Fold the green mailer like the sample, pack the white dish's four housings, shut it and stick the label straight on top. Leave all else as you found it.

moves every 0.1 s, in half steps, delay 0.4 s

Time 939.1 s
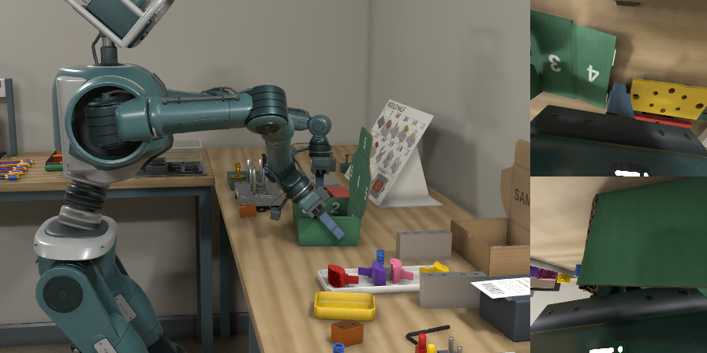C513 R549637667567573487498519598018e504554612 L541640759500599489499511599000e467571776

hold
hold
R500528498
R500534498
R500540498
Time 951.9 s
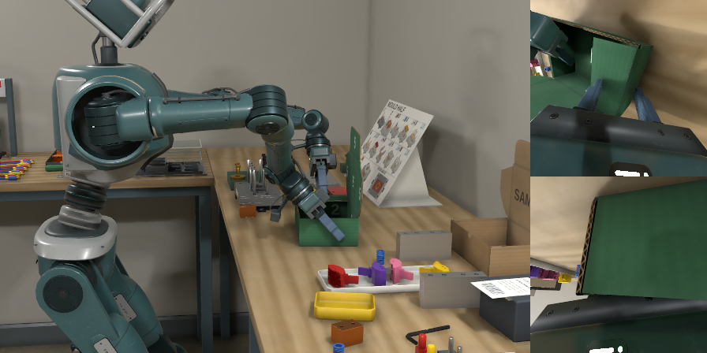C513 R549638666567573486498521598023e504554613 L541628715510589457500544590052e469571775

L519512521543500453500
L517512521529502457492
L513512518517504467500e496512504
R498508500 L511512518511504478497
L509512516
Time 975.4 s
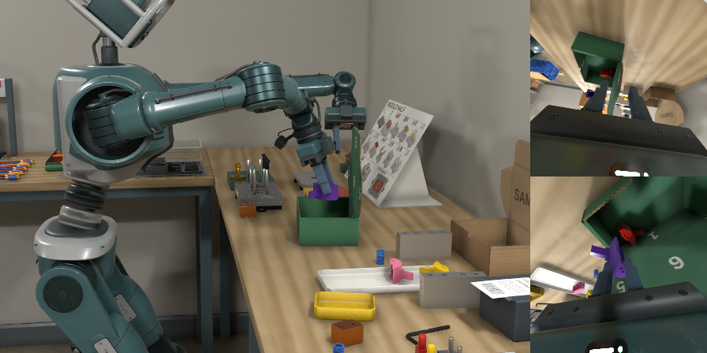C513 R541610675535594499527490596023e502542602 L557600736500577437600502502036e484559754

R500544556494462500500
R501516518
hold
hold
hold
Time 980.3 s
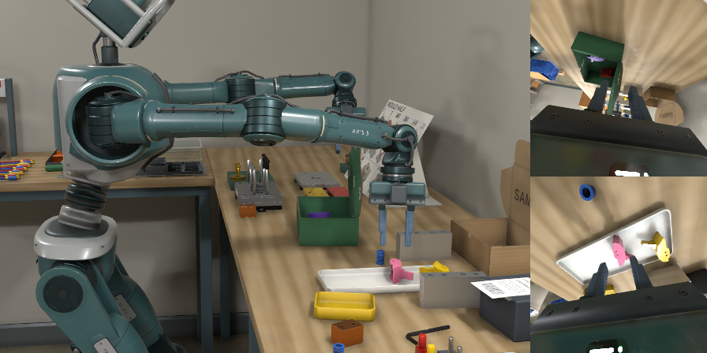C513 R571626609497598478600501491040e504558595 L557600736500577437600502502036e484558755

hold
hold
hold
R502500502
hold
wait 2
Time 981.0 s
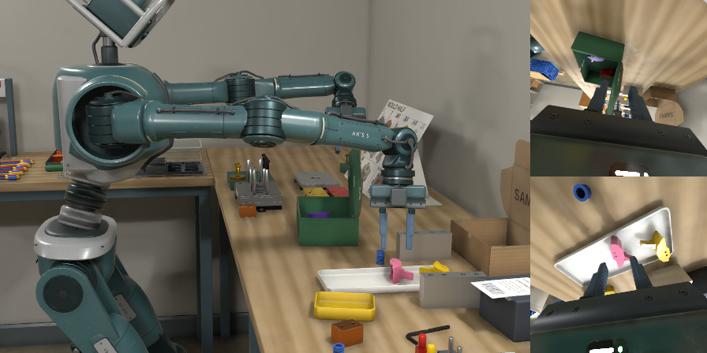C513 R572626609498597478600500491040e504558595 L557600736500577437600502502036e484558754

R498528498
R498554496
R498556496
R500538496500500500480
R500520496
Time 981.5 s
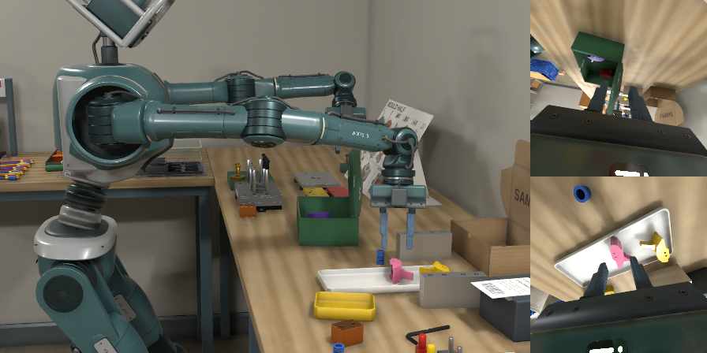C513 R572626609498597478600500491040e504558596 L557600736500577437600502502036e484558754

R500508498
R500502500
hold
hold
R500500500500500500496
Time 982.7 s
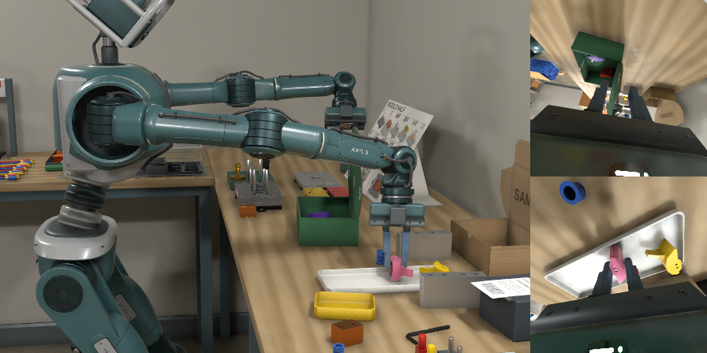C513 R571635609498597477600500491023e504564597 L557600736500577437600502502036e484558754

R451410585496410516500e490440500
R431438594494414512500e492452498
R413460593492424508500e490456496
R403486591494436502500
R405504595496444498500
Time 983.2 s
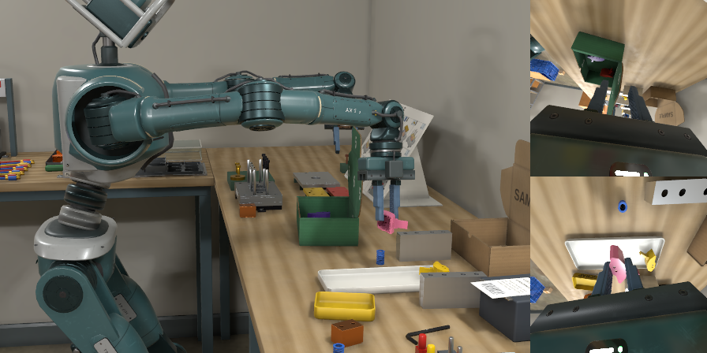C513 R566611620502598478591507541023e502550592 L557600736500577437600502502036e484559754

R429514608496454496500
R456516623496460496500e512498580
R480520633496464500500e511508608
R500518638498468502500e504518620
R514518636502470500500e496526620
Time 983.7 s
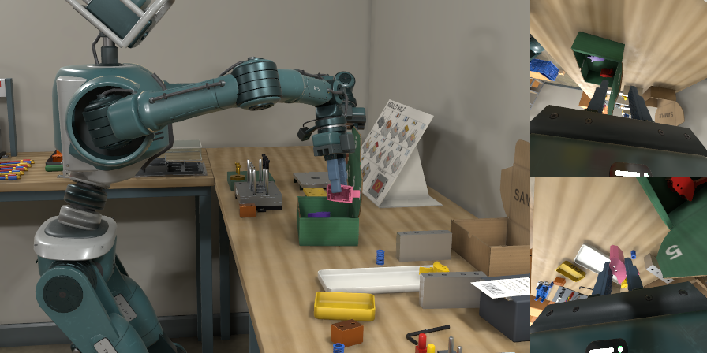C513 R543604646515596477548514586023e500540592 L557600736500577437600502502036e484559754

R522522633508470494500
R528544619518464487500
R531558599529462481500
R522542557522474487500
R509516518
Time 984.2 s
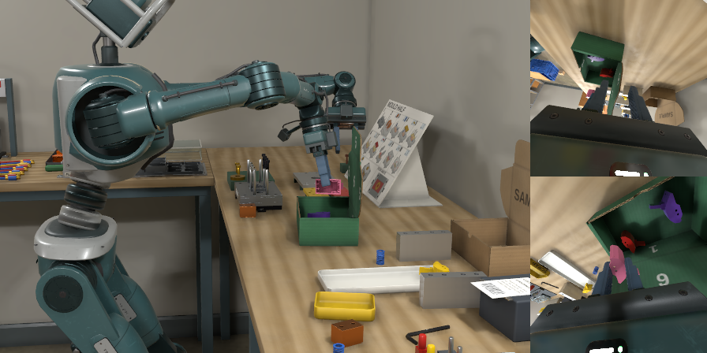C513 R541609682522596481519515597023e502543620 L557600737500577437600502502036e484558754

hold
hold
hold
hold
hold
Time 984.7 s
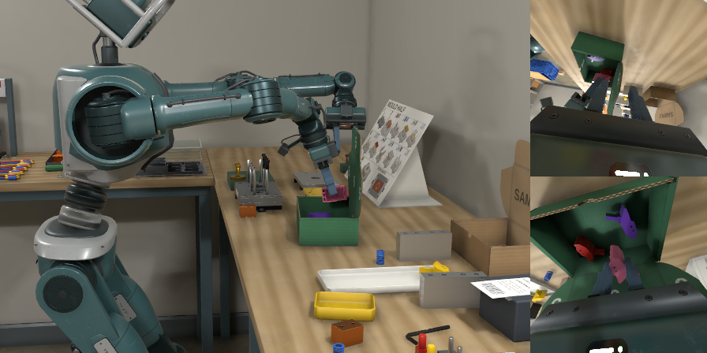C513 R546618699534594501498500600023e501551630 L557600736500577437600501502036e484558754

hold
R502500498
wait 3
R502536500
R506570500e500536510
R508576500e498536512
R508560500
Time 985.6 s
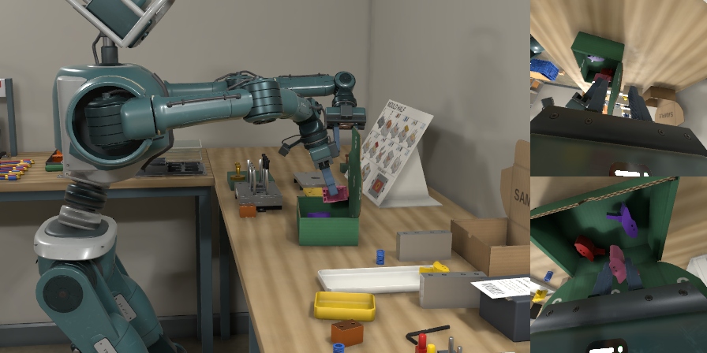C513 R546618698534594501498500600023e501552629 L557600736500577437600502502036e484558754

R504544500
R504526500500500498511
R502512500
hold
hold
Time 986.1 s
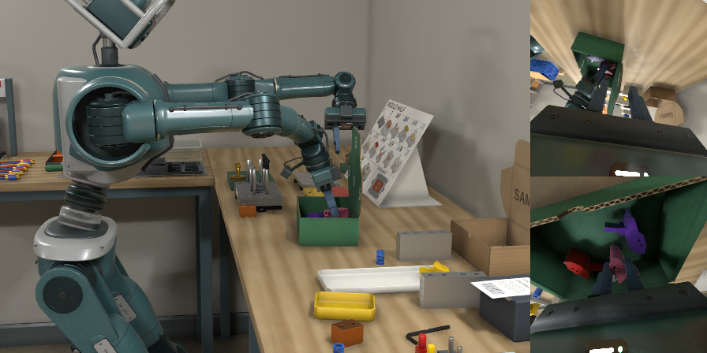C513 R548634698533594500498500600023e501559632 L557600737500577437600502502036e484559754

hold
R500498500
R500490500
R496464500
R492438494502504500500
R491422464512516494500
R492424426522528491512e515430390
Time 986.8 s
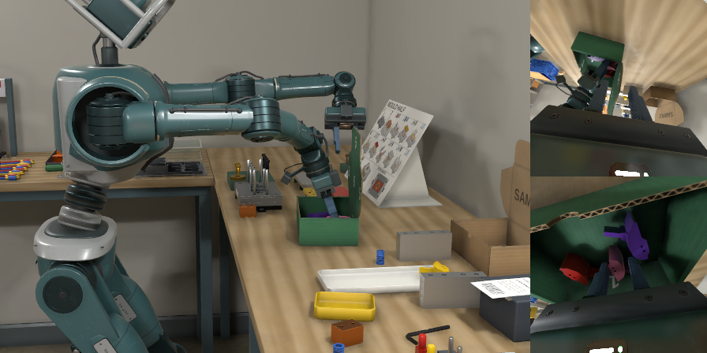C513 R548636698534594501498500600034e501562632 L557600736500577437600502502036e484559754

R493442396524532489500
R494464380520530491500
R494482374516528492500
R498492372514526494500e478488375
R504498370512528494500e470492385
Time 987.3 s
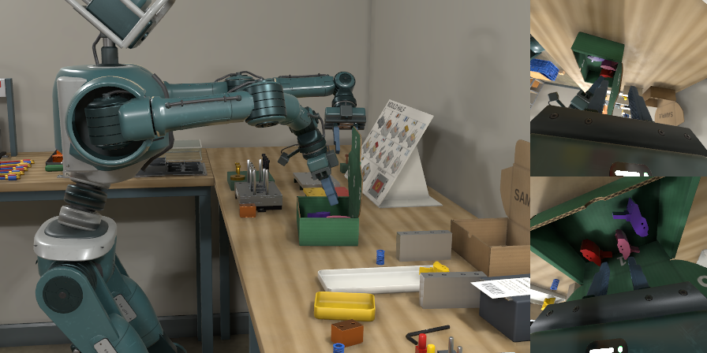C513 R546620691538592505509491599034e503550619 L557600737500577437600502502036e484559754

R512500372510530496500e465500397
R534502379506534496500e468506421
R555502388502536496500e476510445
R575504398500538498500e487510472
R587506407500538498500e498512492
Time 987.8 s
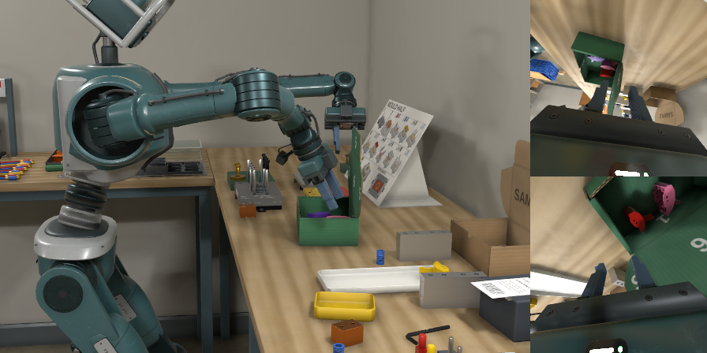C513 R546615657547588508533474591046e499544584 L557600736500577437600502502036e484559754

R595508413498538498500e508512510
R597508417498538498500
R597512421496536500500
R594518425496536500500
R582532439496534502500
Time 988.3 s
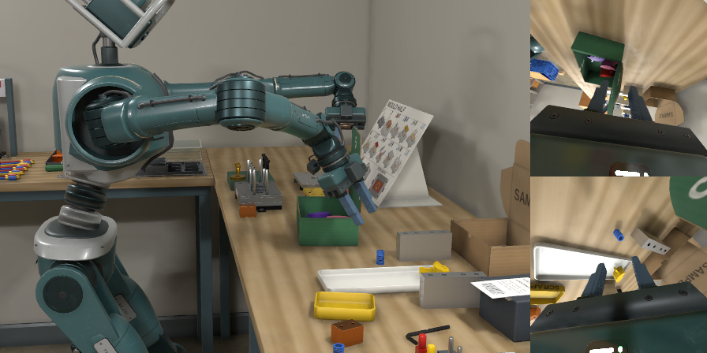C513 R562615628550586494560470574046e494547571 L557600736500577437600501502036e484559754

R566546452496530502500
R549546466496524502500
R527526483498514500500
hold
hold
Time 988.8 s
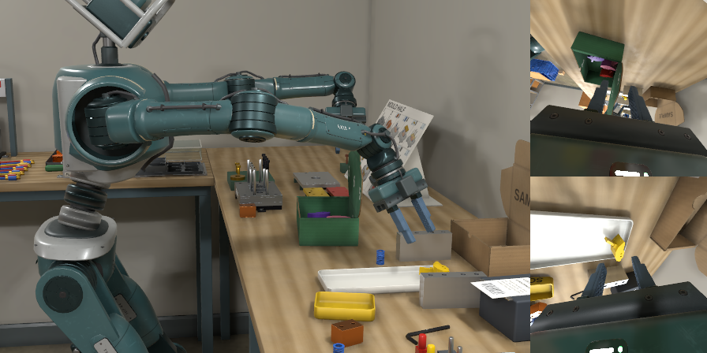C513 R586620606544586475582473550046e500554582 L557600736500577437600501502036e484559755

hold
hold
hold
hold
hold
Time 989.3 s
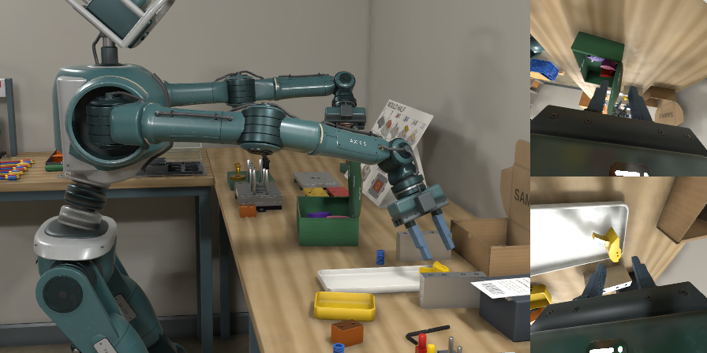C513 R592626602540586469588474541046e503561591 L557600736500577437600501502036e484559754

R500500502
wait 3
R506526496
R512552490
R510556490
R508538494500500500474
R504520498
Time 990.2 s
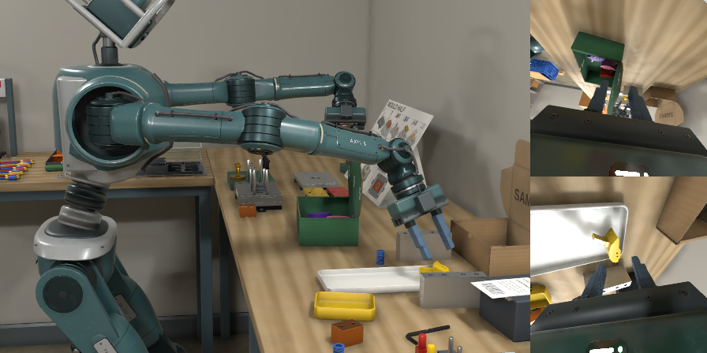C513 R593627602540586469587474541046e503561591 L557600736500577437600502502036e484559754

R502508500 L500500500
hold
hold
hold
R500500500
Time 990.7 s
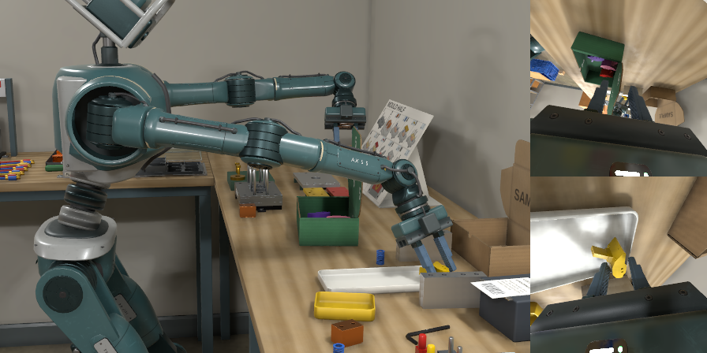C513 R595637600540586469588474541030e503569597 L557600737500577437600501502036e484559754

R498492500500500500496
R496484502
R494468504e502472486
R488456510500498500500e499456476
R473444523498484500500
R455442537498470500500
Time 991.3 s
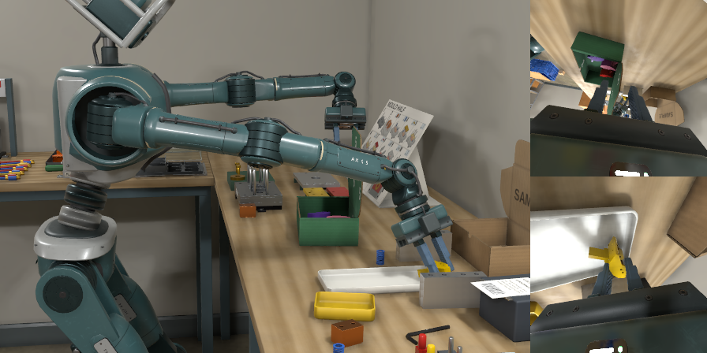C513 R595636600540586469587474541023e503569596 L557600736500577437600502502036e484559754

R442442548498464502500
R424450564498458502500
R410460579498454504500
R401468587498452506500e477462463
R403472591496452506500e485466482
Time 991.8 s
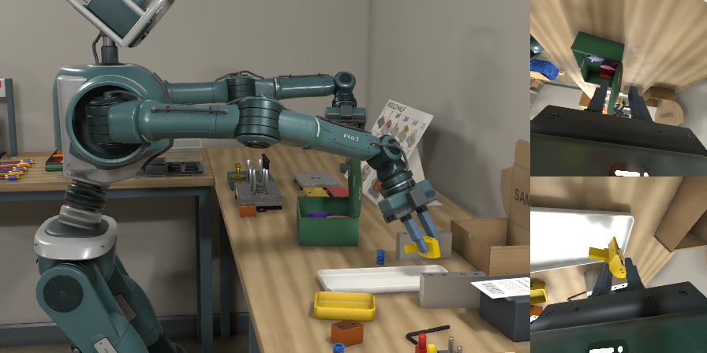C513 R587623606545586474580474554023e501557585 L557600736500577437600502502036e484558754

R407478597494450508500e494472500
R415482601494448510500e503478518
R424486612492448512500e513480538
R432488618490448512500e522484561
R442490624488446510500e524488571
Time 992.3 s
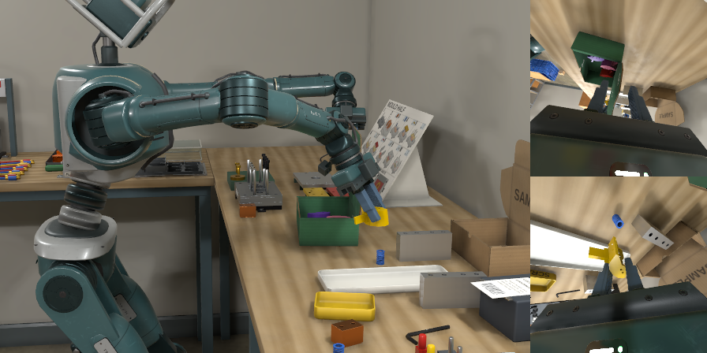C513 R563613628549587492551479583023e495546573 L557600736500577437600502502036e484559754

R452494627488442506500e524494579
R462502629490438500500e521502583
R470514625492436496500e518510579
R479544609492432490500e516530569
R487558586494436488500e512538550
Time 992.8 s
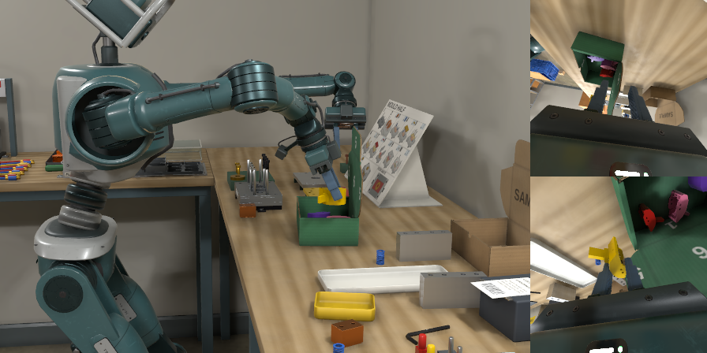C513 R546610656542591505512489599023e499540585 L557600736500577437600501502036e484558754

R495540546498462492500
hold
hold
R502500498500500500500
hold
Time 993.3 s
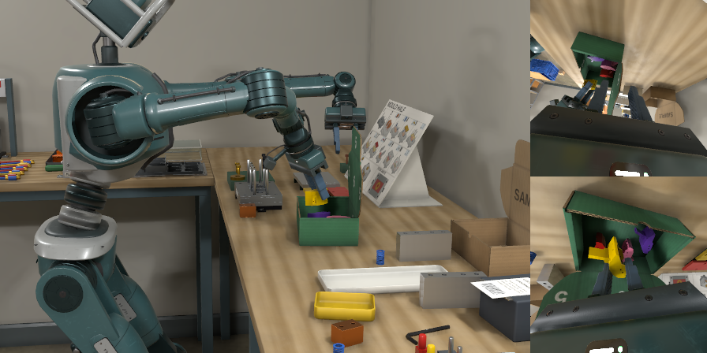C513 R538619688539589522450500587023e503545605 L557600737500577437600502502036e484558754

hold
hold
hold
hold
R500500498
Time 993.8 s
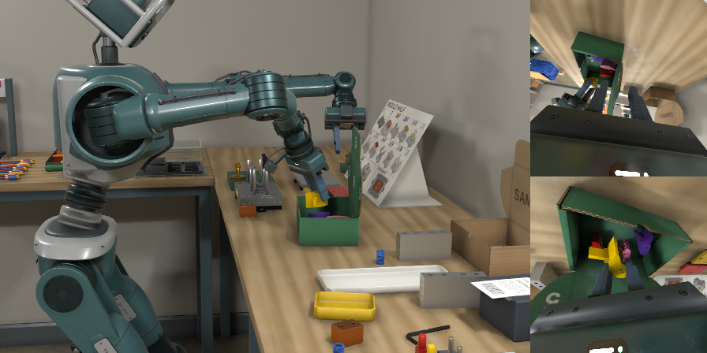C513 R538619688539589523449500586023e504546605 L557600736500577437600502502036e484558754

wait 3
R504536504500502500500
R508570506
R508576506500502500500
R508560504e503534518
R504542504e502520514
R504528502500500500511
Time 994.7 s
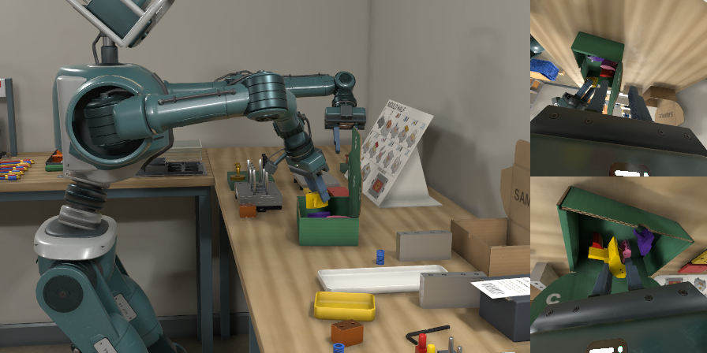C513 R539621688539589523449500586023e504548606 L557600736500577437600501502036e484558754

R502514500
hold
hold
hold
R500498500
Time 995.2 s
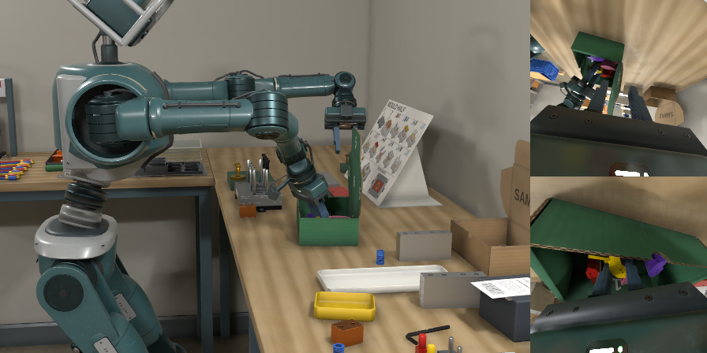C513 R540636689539589522450500587023e505557610 L557600736500577437600502502036e484558754

R500490500
R496464498
R492436490500496500500
R497412464496482504500
R506400434492470508503e484440419
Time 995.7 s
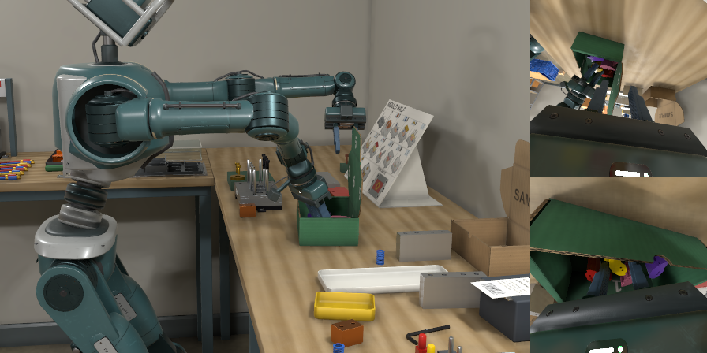C513 R540637689539589522450500587034e505557610 L557600736500577437600502502036e484558754

R513406406492466508500e475446399
R515418390496466506500
R518428382502466500500
R522438383508464496500
R539450407514456494500
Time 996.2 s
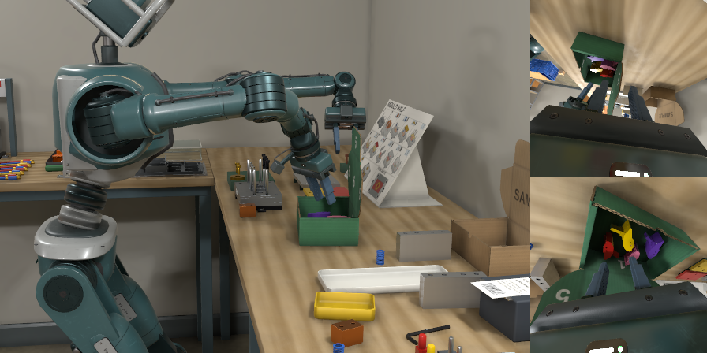C513 R540619682534591524440501580037e503546599 L557600737500577437600501502036e484558754

R558460432518446495500e478550445
R563478466524436495500e502580486
R554504500528426491500e523598525 Le500502502
R537518519526436491500
R518512515514466494500
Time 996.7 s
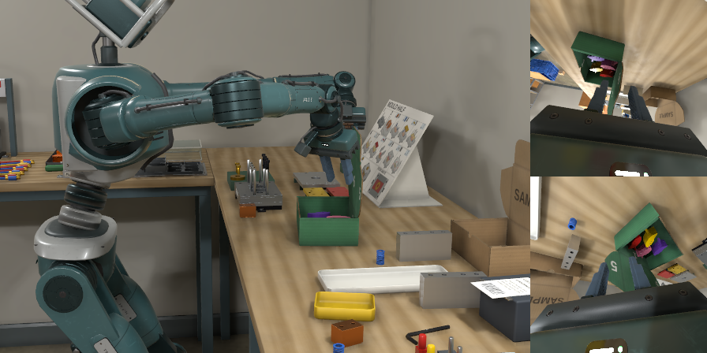C513 R548599651523588541414499551037e493545569 L557600736500577437600501502036e484558754

R504502506
hold
hold
hold
R502522516500496498491 L505520482500502500492
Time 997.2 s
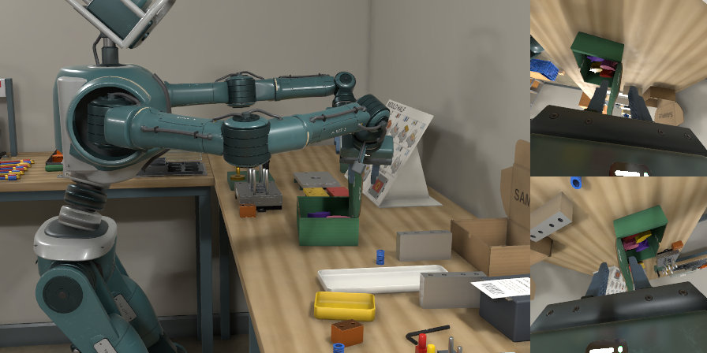C513 R558599651502577563400498506037e496563572 L557600737500577437600502502036e484559754

R503540532500492498485 L509540464500506498486
R503546536500492500500 L507546462
R503536530500496500487 L503536472502500500487
R499522520 L498522486
R500510508498502498487 L500510492500500500486
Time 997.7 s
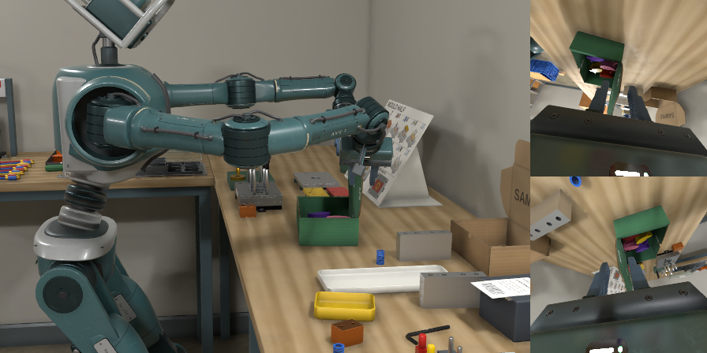C513 R558602653501577563400499504029e497564573 L558603734499577437600501500029e484560753

R498504500500508500500 L500504498500494500500
R494500500500512500500 L496500498500488500500
R490500504500524500500 L490502500500476500500
R488500504500534500500 L486500498500466500500e447502584
R486500504500540500500 L482500497500460500500e437496582
